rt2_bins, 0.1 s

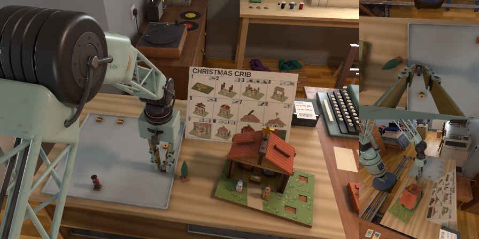R 852 -96 46, 0 0 -100, 10 100 0, 29. Base. Camera 185 -286 888, 73 13 -67, 16 -99 -2

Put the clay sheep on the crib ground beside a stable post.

0 128 128 126 126 129 125 212 128 128 128
